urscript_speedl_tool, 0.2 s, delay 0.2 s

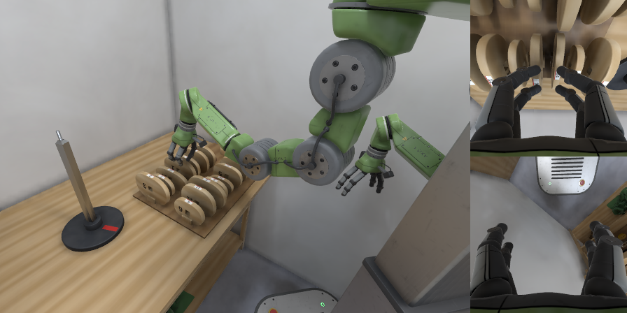R 510 506 641, 0 100 0, -98 0 -19, 126, tips 18 -74 147, 18 74 147, -18 74 147, -18 -74 147. L -176 483 731, -21 97 11, -50 -1 -87, 25, tips 18 20 147, 18 -21 147, -18 -20 146, -18 20 146. Base. Camera 637, 4 53 85, 100 -8 0

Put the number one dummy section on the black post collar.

speedl(in_tool([0.000, 0.000, 0.000, 0.00, 0.00, 0.00]), a=5) # right
rq_move(0) # right
set_thumb([0.000, 0.000, 0.000]) # right
set_index([0.000, 0.000, 0.000]) # right
set_middle([0.000, 0.000, 0.000]) # right
set_ring([0.000, 0.000, 0.000]) # right
speedl(in_tool([-0.003, -0.018, 0.003, 0.00, 0.03, -0.01]), a=5) # left
rq_move(205) # left
set_thumb([0.000, 0.000, 0.000]) # left
set_index([0.000, 0.000, 0.000]) # left
set_middle([0.000, 0.000, 0.000]) # left
set_ring([0.000, 0.000, 0.000]) # left
set_base([0.000, 0.000, 0.00])
